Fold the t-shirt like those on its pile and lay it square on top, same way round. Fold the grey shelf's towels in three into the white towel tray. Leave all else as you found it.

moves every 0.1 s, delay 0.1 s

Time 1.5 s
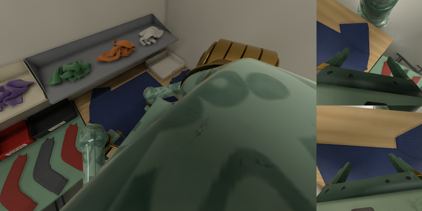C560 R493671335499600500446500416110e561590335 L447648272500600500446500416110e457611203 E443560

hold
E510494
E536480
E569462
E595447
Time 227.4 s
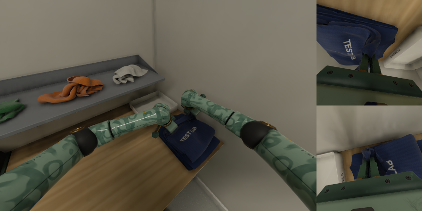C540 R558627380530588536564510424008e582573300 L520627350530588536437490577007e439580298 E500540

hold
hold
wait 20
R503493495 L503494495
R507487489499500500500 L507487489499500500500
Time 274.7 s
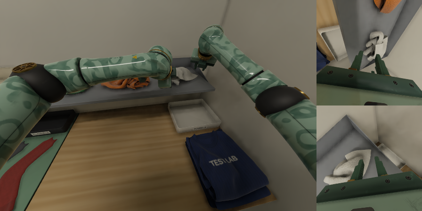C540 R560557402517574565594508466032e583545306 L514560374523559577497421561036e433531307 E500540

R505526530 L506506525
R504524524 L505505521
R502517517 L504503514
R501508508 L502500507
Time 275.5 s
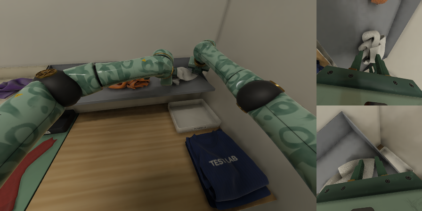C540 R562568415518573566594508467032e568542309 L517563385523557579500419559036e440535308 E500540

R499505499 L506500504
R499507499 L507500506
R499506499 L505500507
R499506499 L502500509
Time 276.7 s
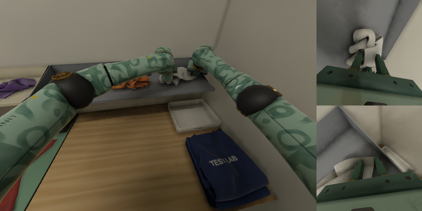C540 R561573415518572567594508467032e570545309 L518564395523558578500419559036e448537308 E500540

hold
hold
R500503499498500500492 L500499500500500500492
hold
R500503500499500500492 L500500500500500500492
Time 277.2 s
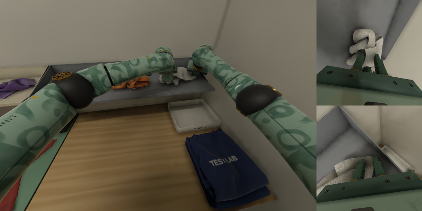C540 R561573415518572567594507467024e569545309 L518563395523557579500419559028e448537308 E500540

L500500500
R501503499499500500493 L500500500500500500492
hold
R501503500499500500496 L500500500500500500494
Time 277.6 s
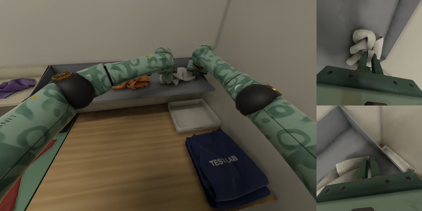C540 R561572415518572567594508467010e569545309 L518564395523557579500419559014e448537308 E500540

hold
R501503499499500500497
hold
L501499500500500500495
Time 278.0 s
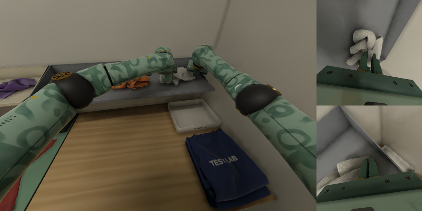C540 R561572415517572567594508467004e569545309 L518564395523557579500419559011e448537308 E500540

hold
hold
L500500500
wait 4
L501500500
hold
hold
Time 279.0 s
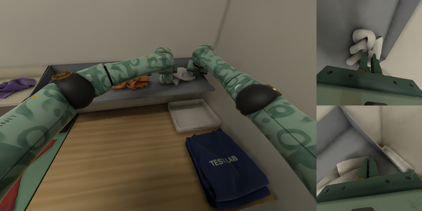C540 R561572415517572567594508467004e569545309 L518564395523557579500419559011e449537308 E500540

hold
R502499498500501501500 L500496498
R502494495500502501500 L499491496
R502487492500503501500 L499486493
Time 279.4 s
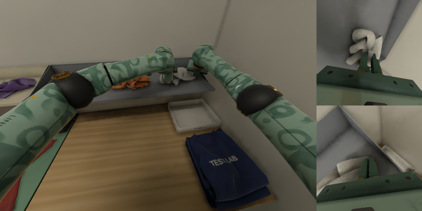C540 R561572414518573567594508466004e570545309 L518563394523557579500419559011e448536308 E500540

R501482490501503502500 L499483491e494489499
R502480490501503502500 L498482490e494487499
R502482491501503502500 L498482491
R502485493501503501500 L499486493
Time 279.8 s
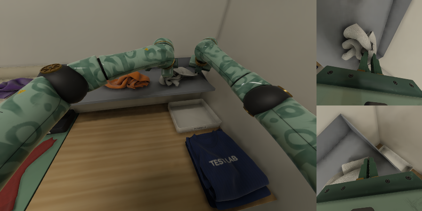C540 R562565410518572567592511462004e575545308 L518555391523557579500419559011e446532307 E500540

R501490495501502501500 L499491495
R500495497 L499495497
hold
hold
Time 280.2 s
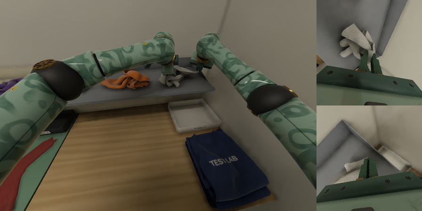C540 R562561409519572567591513460004e577544308 L517552389523557578500419559011e445529307 E500540

L500500500
hold
R500499499
R500498499 L500499499
R500493494500501502500 L500494495
R501486488500501504500 L501487489
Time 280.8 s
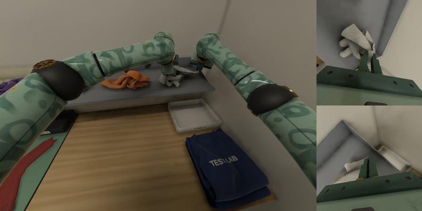C540 R562561409519572567591513460004e577544308 L517552390523557578500419559011e445530307 E500540

R501478482500502506500 L501480483
R500473477500502508500 L501477479
R499472474500502509500 L499477477
R498474473500503510500e519496494 L497479477
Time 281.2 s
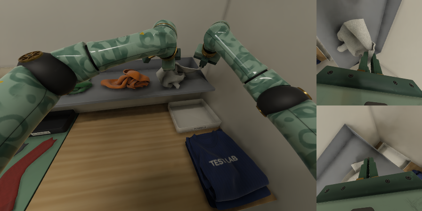C540 R563552400513573567588522458004e583544306 L518544382523557579500419559011e442525306 E500540

R497476473500503510500 L497485477
R496478473500503509500 L496490476
R495480472501504509500 L495494475498499497500
R493482471502506510500 L494497474496497492500
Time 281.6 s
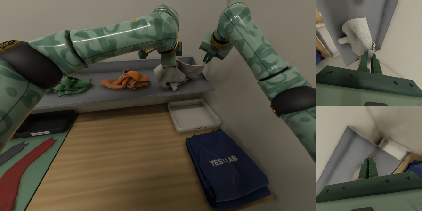C540 R562543390507574567583533455004e591543304 L517538374523557579500419559011e437520305 E500540

R491484470502507510500 L492499472495496490500
R489485469502507510500 L489500471494495490500e480493495
R486485468502507510500 L487500470494495490500e478493494
R484486467502508510500 L486500470494496490500e477493493
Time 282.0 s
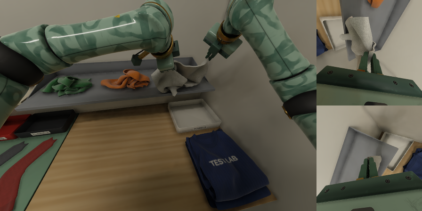C540 R558535376502572570572547449004e597543301 L513538360527559576484425564010e430518303 E500540

R482487467502508510500 L485499470494496489500e477496493
R481487468502507510500 L484500471493495489500
R480487469501507510500 L485501473493496491500
R481487471501508509500 L486501475494497492500
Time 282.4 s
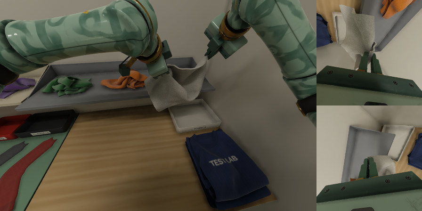C540 R550529362500569572559559444004e601538299 L506538348532561573468434568010e419516300 E500540

R481487471502509508500 L486502476494499495500
R480487472502509507500 L485505477494502497500
R479487473501509506500 L485508478494503499500
R479487473501509506500 L486511478494503499500
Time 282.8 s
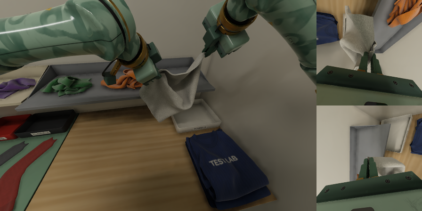C540 R542524350502567574544566439004e601527297 L500539338536564568464443574010e410516297 E500540

R478486473501510506500 L486513479495503499500
R477487474501510506500 L485515480495503499500
R475487475502509505500 L484517480494503499500
R475488476502509505500 L485518481494503499500
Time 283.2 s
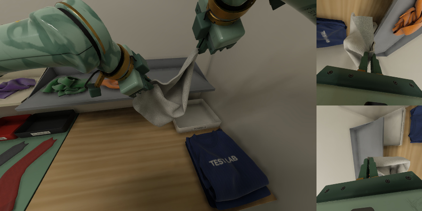C540 R533519339507566575529570435004e597511294 L494545329540568561466449579010e402519293 E500540

R479490480501508505500 L488515485495502500500
R485492485500505504500 L491511490497501500500
R493495492500503502500 L496506495498501500500
R498498498 L499502498
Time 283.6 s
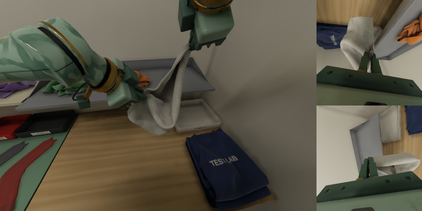C540 R525515331511566575519572434004e589498290 L489551323542572555468454583010e395523290 E500540

hold
hold
hold
hold
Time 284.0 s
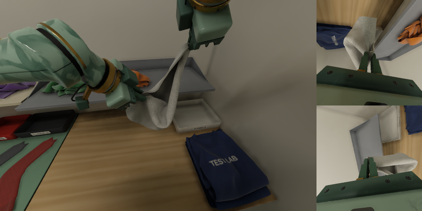C540 R524515331511566575518572434004e588497290 L489552323543572555469455584010e395523289 E500540

hold
hold
R500500499500500501500
hold
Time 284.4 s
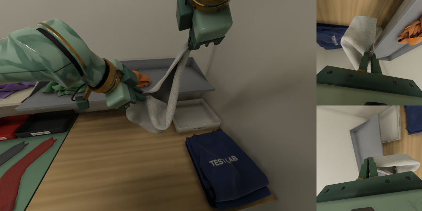C540 R524515331511566575519572434004e588497290 L489552323543572555469455584010e395523290 E500540

hold
hold
hold
hold
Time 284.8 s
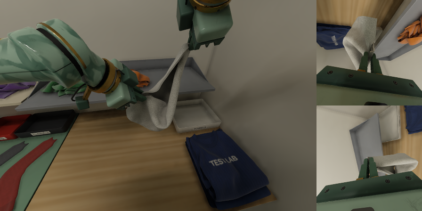C540 R524515331511566575518572434004e588497290 L489551323543572555469455584010e395523290 E500540

hold
hold
hold
hold
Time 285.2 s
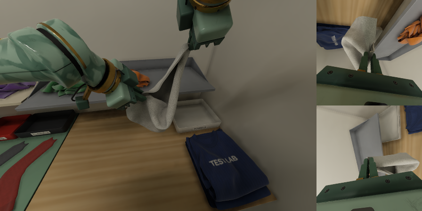C540 R524515331511566575518572434004e588498290 L489552323543572555469455584010e395523290 E500540

hold
hold
hold
hold
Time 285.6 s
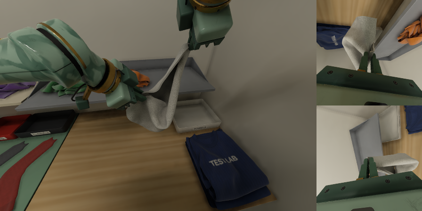C540 R524515331511566575518572434004e588498290 L489552323543572555469455584010e395523290 E500540

hold
hold
hold
hold
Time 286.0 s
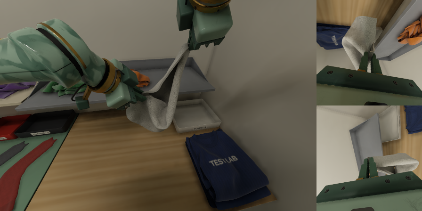C540 R524515331511566575518572434004e588497290 L489552323543572555469455584010e395523290 E500540

hold
hold
hold
hold
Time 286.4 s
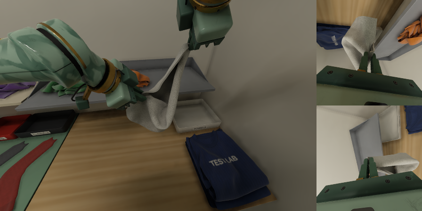C540 R524515331511566575518572434004e588497290 L489552323543572555469455584010e395523290 E500540

hold
hold
hold
B500501504
B500503518
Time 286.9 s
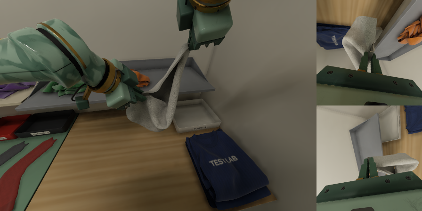C540 R524515331511566575518572434004e588497290 L489552323543572555469455584010e395523290 E500540

B499506535
B499507547
B499507548
B499506537
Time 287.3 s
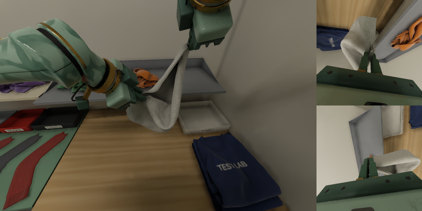C540 R524515331511566575518572433004e588498290 L489552323542572555469455584010e395523289 E500540

B499503518
hold
hold
hold
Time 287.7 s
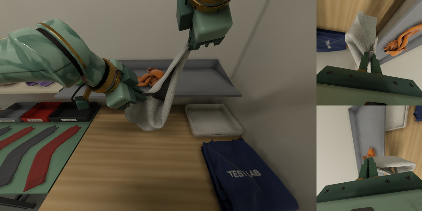C540 R524515331511566575518572433004e589497290 L489551323543572555469455584009e395523290 E500540

hold
hold
hold
hold
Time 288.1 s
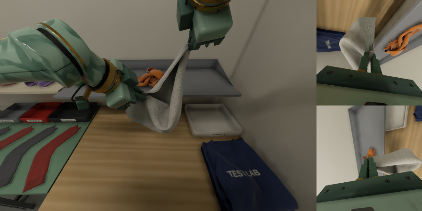C540 R524515331511566575518572433004e589497290 L489552323543572555469455584010e395523290 E500540

hold
hold
hold
L504505500499501498500
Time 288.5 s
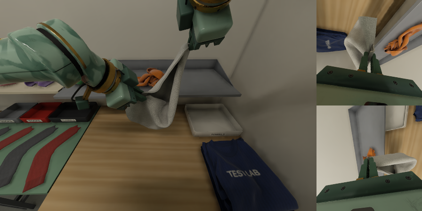C540 R524515331511566575518572433004e588497290 L489552323543572555469455584010e395523290 E500540

L508511500498501496500
L510513500498502495500
L510513500498502495500
L510513499498502495500
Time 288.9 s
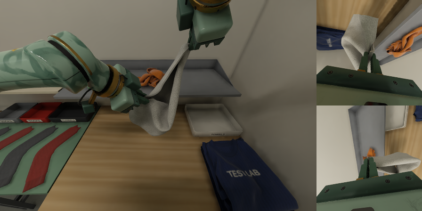C540 R524515331511566575518572433004e588497290 L492555323547571552468458585009e395527291 E500540

L509512499498502495500
L505507500499501497497
hold
L500500499
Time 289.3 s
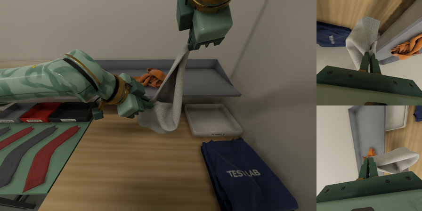C540 R524515331511566574518572433004e588497290 L495560324552569550467463587006e395533292 E500540

hold
hold
hold
hold
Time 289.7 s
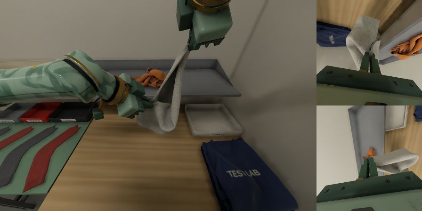C540 R524515331511566574518572433004e588498290 L495560323553569550467463587005e395533292 E500540

L499500499498501499540
L498499499497503497540
L495499498496504494540
L491499497495504493514
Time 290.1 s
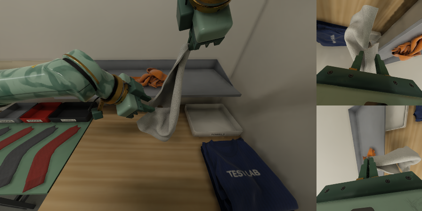C540 R524515331511566575518572433004e588497290 L495560323554569548468465588034e394534291 E500540

L485500496495505493500
L479499496495505493500
L473499495495506493500
L470499495495505493500
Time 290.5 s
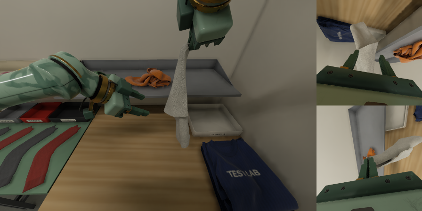C540 R524515331511566575518572433004e588498290 L489560322565566538472475593060e385540284 E500540

L473500496496504494500
L480500497497503496500
L489500498
hold
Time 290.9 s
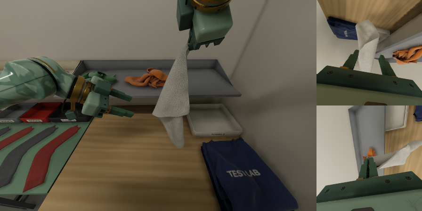C540 R524515331511566575518572433004e589498290 L478560320572562530476483595060e376543272 E500540

hold
hold
hold
hold
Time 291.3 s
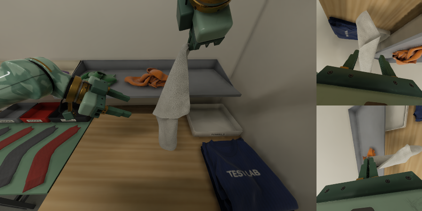C540 R524515331511566575518572433004e588497290 L477560320573562529476483596060e375543271 E500540

hold
hold
hold
hold
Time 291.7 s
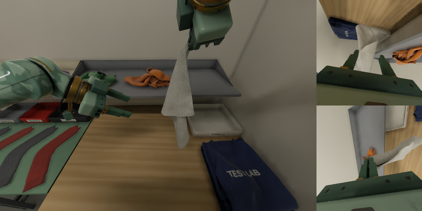C540 R524515331511566575518572433004e588497290 L477560320573562529476483596060e375543271 E500540

hold
hold
hold
hold
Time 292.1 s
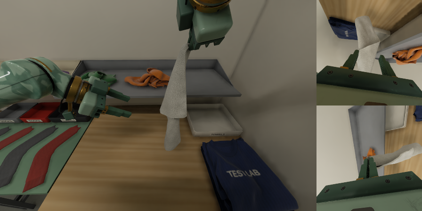C540 R524515331511566575518572433004e588497290 L477560320573562529476483596060e375543271 E500540

hold
hold
hold
hold
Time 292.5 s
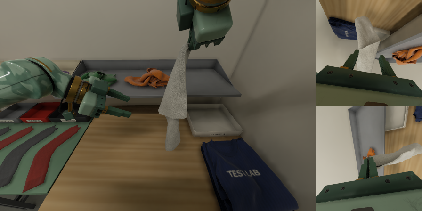C540 R524515331511566575518572433004e588497290 L477560320573562529476483596060e375543271 E500540

hold
hold
hold
hold
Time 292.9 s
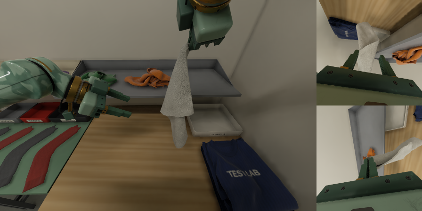C540 R524515331511566575518572433004e588497290 L477560320573562529476483596060e375543271 E500540

hold
hold
hold
hold
